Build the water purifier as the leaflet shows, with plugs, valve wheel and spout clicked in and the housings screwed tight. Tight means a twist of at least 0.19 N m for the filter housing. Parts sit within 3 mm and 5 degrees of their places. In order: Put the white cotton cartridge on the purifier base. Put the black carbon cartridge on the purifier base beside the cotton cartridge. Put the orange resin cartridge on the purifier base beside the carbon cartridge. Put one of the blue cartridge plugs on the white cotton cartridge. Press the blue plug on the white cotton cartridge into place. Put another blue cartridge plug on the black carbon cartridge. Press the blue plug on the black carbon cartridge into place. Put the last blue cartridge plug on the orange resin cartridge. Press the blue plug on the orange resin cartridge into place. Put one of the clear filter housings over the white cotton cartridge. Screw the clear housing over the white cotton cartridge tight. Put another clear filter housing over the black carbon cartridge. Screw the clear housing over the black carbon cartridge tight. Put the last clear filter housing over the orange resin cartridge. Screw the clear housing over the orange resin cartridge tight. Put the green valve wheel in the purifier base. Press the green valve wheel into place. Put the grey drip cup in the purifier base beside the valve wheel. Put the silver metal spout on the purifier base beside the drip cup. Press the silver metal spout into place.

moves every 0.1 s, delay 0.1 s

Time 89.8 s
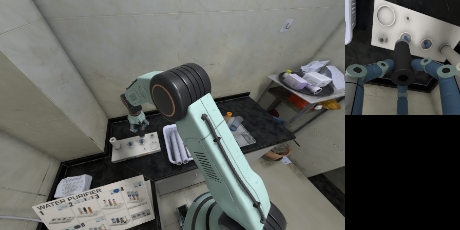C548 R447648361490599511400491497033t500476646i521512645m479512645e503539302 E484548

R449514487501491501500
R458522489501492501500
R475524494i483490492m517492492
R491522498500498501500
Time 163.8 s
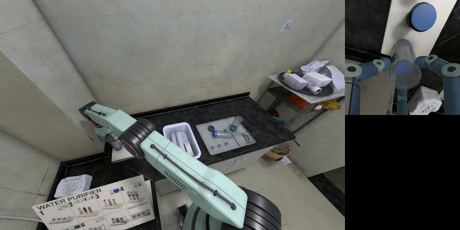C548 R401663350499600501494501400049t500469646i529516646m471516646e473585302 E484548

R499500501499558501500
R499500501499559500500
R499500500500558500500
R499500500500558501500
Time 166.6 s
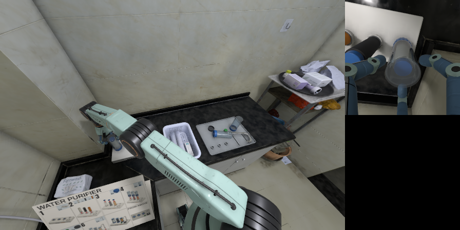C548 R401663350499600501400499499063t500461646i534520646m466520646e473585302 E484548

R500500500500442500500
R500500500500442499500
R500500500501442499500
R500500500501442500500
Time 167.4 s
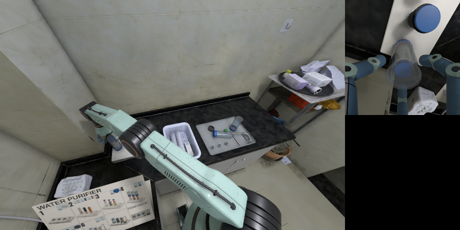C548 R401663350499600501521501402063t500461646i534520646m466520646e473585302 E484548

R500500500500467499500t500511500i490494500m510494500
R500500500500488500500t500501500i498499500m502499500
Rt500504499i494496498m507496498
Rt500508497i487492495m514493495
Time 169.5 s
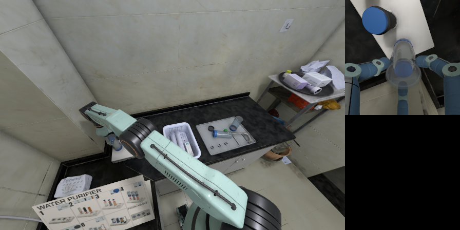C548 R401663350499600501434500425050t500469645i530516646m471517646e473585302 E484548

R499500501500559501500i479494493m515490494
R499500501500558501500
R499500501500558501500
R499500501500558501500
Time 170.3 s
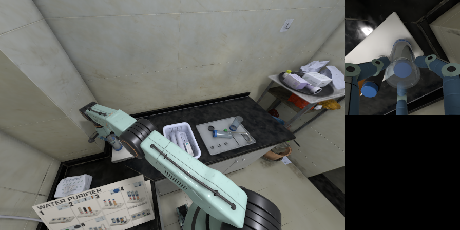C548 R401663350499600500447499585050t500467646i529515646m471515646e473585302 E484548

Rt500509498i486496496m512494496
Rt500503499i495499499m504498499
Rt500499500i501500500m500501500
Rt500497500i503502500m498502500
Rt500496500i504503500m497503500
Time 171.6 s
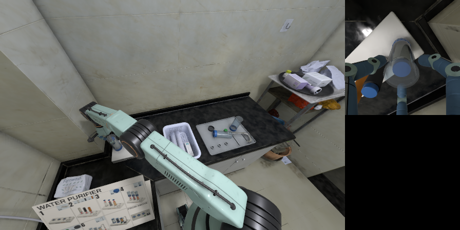C548 R401664350499600501435498576062t500461646i534519646m466519646e473586302 E484548

R500500500500443499500
R500500500501442499500
R500500500501442500500
R500499500500441500500
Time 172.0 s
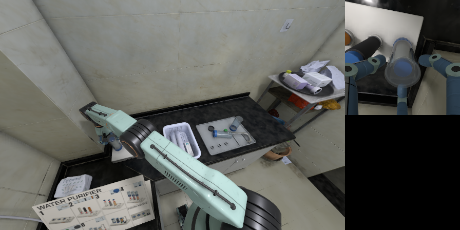C548 R401664350499600501400499498063t500460647i534519646m466519646e473586301 E484548

R500500500500442499500
R500501500501443499500
R500500500501442500500
R500499500500441500500
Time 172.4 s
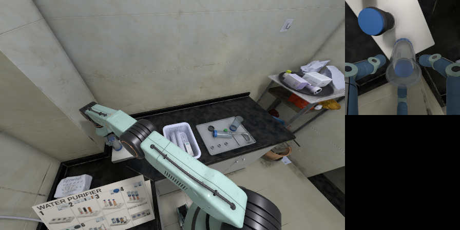C548 R401664350499600501437500422063t500460647i534519646m466519646e473586302 E484548

R500500500500443499500
R500501500501443500500
R500500500501442500500
R500499500501446500500t500506500i495498501m505498501
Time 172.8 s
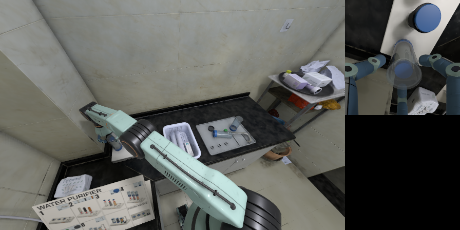C548 R401664350499600501521501402063t500460647i534519646m466519646e473585302 E484548

R500500500500466500500t500502499i499500500m502500500
R500500500500488500500t500507498i492496498m508496498
Rt500505500i496497500m505497500
Rt500504501m500500501
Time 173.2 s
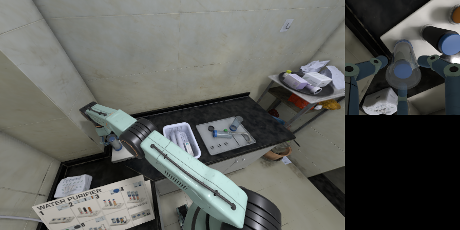C548 R401663350499600501567502425057t500464646i532519646m468518647e473585302 E484548

Rt500503501i502501501m499501501
Rt500503499i494497498m507496498
Rt500509496i486492495m516491494
Rt500514495i480488492m522488491
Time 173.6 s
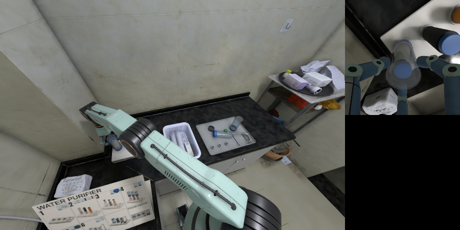C548 R401663350499600501567502426052t500468647i530517646m469518647e473585302 E484548

Rt500513495i481489493m520489492
Ri481490493
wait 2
R500499500500524500500
R500500500500549500500
R500500500499557500500
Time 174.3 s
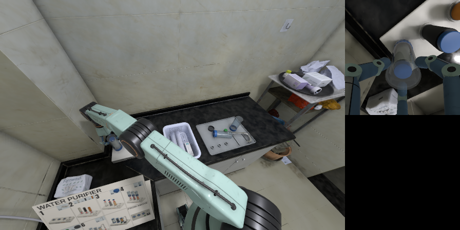C548 R401664350499600501555502416049t500469646i529516646m470517646e473585302 E484548

R500500500499558501500
R499500500500558501500
R499500500500559500500i480492493
R499500500499558500500
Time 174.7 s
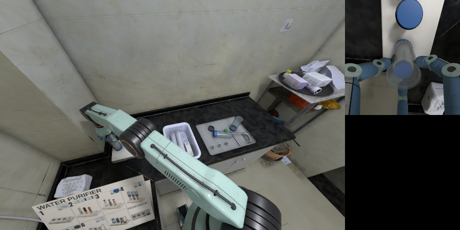C548 R401664350499600501471501404049t500469646i529516646m471517646e473585302 E484548

R499500501500557501500
R499500501500559501500
R499500501500559501500
R498500501500559501500
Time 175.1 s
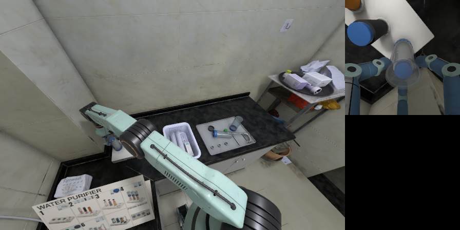C548 R401664350499600501408500460049t500469646i530515646m471517646e472586302 E484548

R498500501500557501500i479493492m517490493
R499500502500558501500
R499500502500559501500
R499500502500558501500
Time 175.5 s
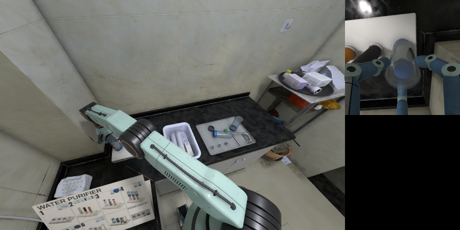C548 R401664350499600501411499545049t500468646i530515646m471516646e472586302 E484548

R499500502500554501500i479495493
R499499502500534501500
R499499502500513500500t500511497i485495495m514493495
Rt500504499i495498499m505498499
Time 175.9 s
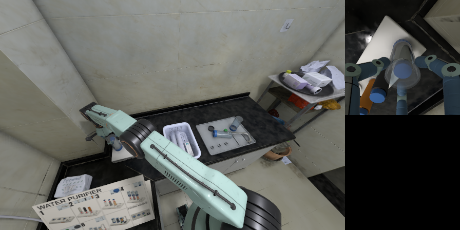C548 R401664349499600500463499593049t500468646i529515646m470515646e472586302 E484548

Rt500499500i501500500m500501500
Rt500497500i503502500m498502500
Rt500496500i504503500m497503500
hold
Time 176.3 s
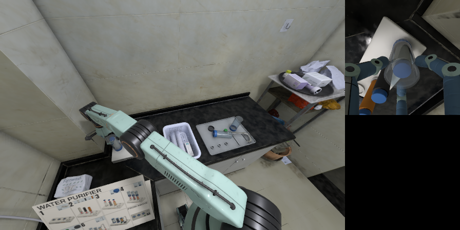C548 R401664350499600500466499594054t500465646i531515646m469516646e472587302 E484548

hold
hold
R500500500500496500500m499501500
R500500500501478500500t500499500i501501500
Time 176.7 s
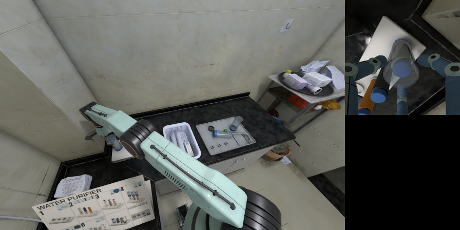C548 R401664350499600501465499594060t500462646i533518646m467518646e472587302 E484548

R500501500501459500500t500498500i501502500m499501500
R500500500500450500500
R500500500500449500500
R500500500500448500500
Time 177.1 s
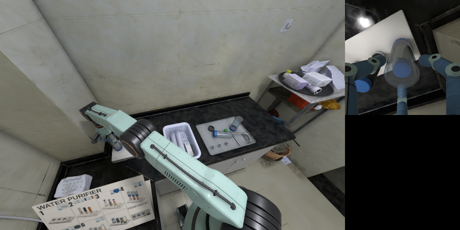C548 R401664350499600501418499557063t500460646i534519646m466519646e472586302 E484548

R500500500501448499500m500501500
R500500500501449499500
R500500500500449500500
R500500500500449500500
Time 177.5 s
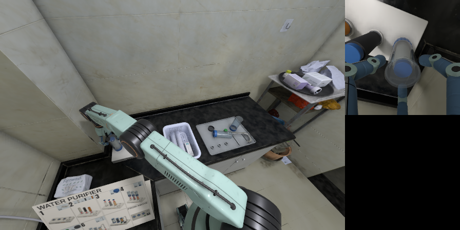C548 R401664350499600501401499483063t500460646i534519646m466520646e472586302 E484548

R500500500501448500500
R500500500501449499500
R500499500500453499500t500505500i495498500m505497500
R500500500500471500500t500511500i490495500m510494500
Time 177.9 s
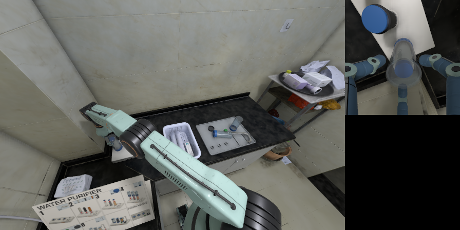C548 R401664350499600501441500419063t500460646i534519646m466520646e472586302 E484548

R500500500500489500500t500508500i493496500m506496500
Rt500501499i496497499m503498499
Rt500505498i490493496m510495496
Rt500511496i483489493m517491493
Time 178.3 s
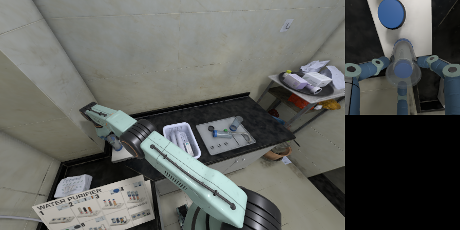C548 R401664350499600501457500410052t500466646i530518646m471516646e472586302 E484548

Rt500512496i482489493
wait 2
R500499501500522500500
R500499501500543501500
R500500501500550501500
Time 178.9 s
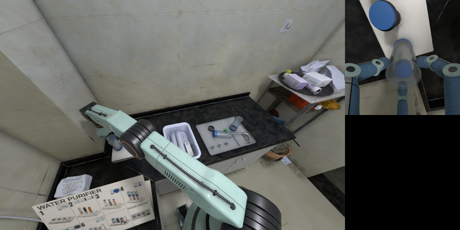C548 R401664350499600501445500416050t500468645i530517646m472516646e472586302 E484548

R500499500500551500500
R500499500500551500500
R500500500500551501500
R500499500500550501500
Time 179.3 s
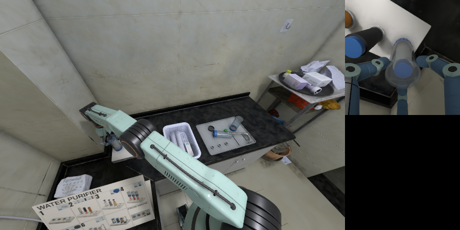C548 R401664350499600501401499487050t500467645i530516646m473516646e473586301 E484548

R500499501499551501500i481492493
R499499501499552501500
R499499500500551500500
R499499500500550500500
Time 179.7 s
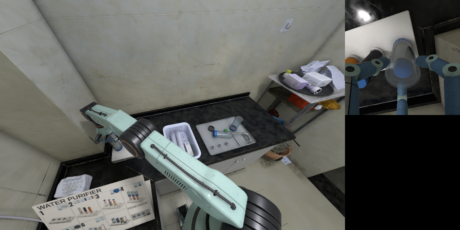C548 R401664350499600501420499560050t500467646i530516646m473515646e473585302 E484548

R499499500500547501500
R499499501500531501500i480495493m513491494
hold
Ri477500493m509487495
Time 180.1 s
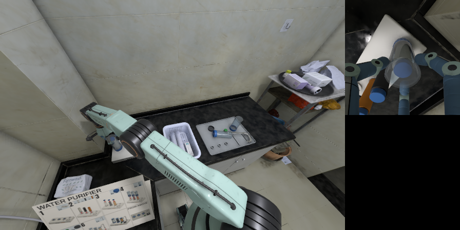C548 R401664350499600501462499593050t500466646i533512646m476519645e472586302 E484548

R498499500
Ri477501493m508485495
Rt500509497i484496495m506489496
Rt500503499i494500499m502496499
Rt500499500i501500500m499501500
Rt500497500i503502500m498502500
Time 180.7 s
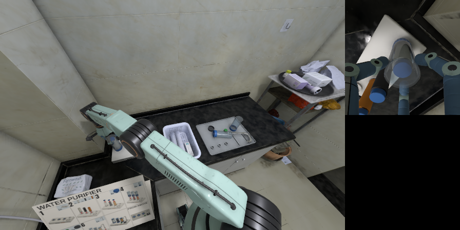C548 R401664350499600501462499593051t500465646i532513646m475518645e473586302 E484548

Rt500496500i505503500m496503500
Rt500494500i505506500m491503500
Ri502506501m492502501
R500500500t500498501m494500501
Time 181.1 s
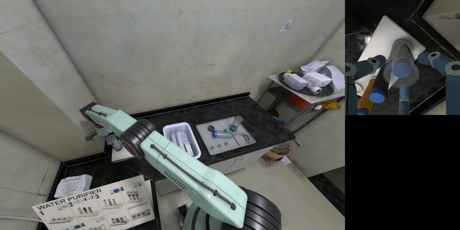C548 R401664350499600501463499593061t500461646i536515646m471521646e473586302 E484548

Rm497499501
Ri499501500
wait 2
R500489500i500501500
R501477501
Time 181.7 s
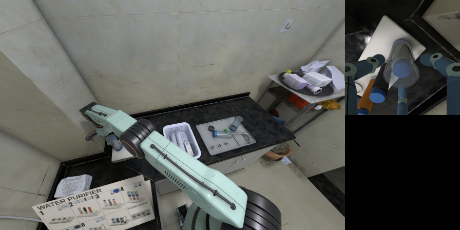C548 R401664350499600501463499593067t500459647i536520647m464521647e473586302 E484548

R509465502500499500500t500499500
R520461504500498500500t500498500i501501500m499501500
R537472508500496500500
R553490511500494500500t500499500
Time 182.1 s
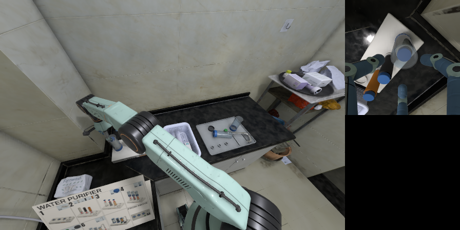C548 R404653351499600501462498593067t500458647i536521647m464521647e476573301 E484548

R561499513499493499500m499500500
R561502512499493499500
R561503512500493499500
R560503512500493499500
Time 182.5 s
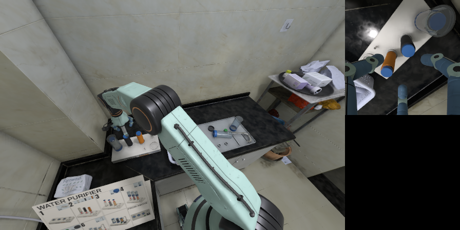C548 R430648356498600501453498588070t500457647i537522647m463521647e491551303 E484548

R560503513500493499500
R560503513500493499500
R560503513499493499500
R560503513499493499500
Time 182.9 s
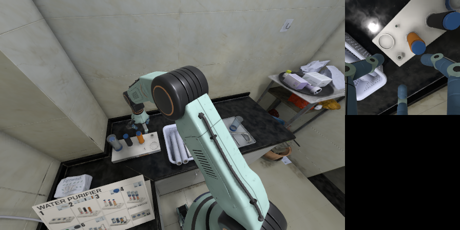C548 R456650361499600501444498583070t500457647i537522647m463521647e505540305 E484548

R560503513500493499500
R560503512500493499500
R559503512500493499500
R560503513500493499500
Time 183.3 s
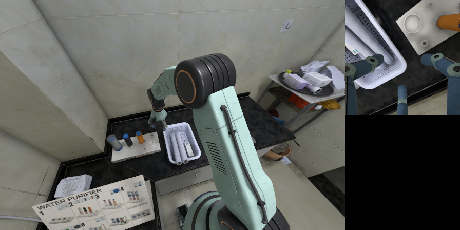C548 R483651367499600501435499576070t500457647i537522647m463521647e518535307 E484548

R560503513500493499500
R560502513500493500500
R559503513500493500500
R560503513500493499500
